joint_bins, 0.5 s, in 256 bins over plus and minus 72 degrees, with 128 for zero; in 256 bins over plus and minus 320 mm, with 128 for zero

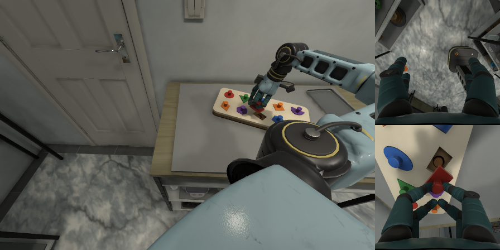R joints 81 122 -89 102 -78 75 38, 260 -595 106, 16 9 -98, -51 86 0, 12, tips 19 -14 131, 19 14 131, -19 8 129, -19 -8 129. L joints 155 86 -135 109 -80 108 -67, 381 421 247, 0 0 -100, 0 -100 0, 112, tips 19 66 131, 19 -66 131, -19 -66 131, -19 66 131. Torso joints 677. Base. Head -43 51. Camera 106 -52 551, 46 -43 -78, -68 -73 0

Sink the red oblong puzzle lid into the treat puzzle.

128 129 124 128 127 124 125 0 128 128 128 128 128 128 128 128 128 128 128 128 128 128 128 128 128 128 128 255 128 128 128 128 128 128 128 128 128 128 128 128 128 128 128 128 128 128
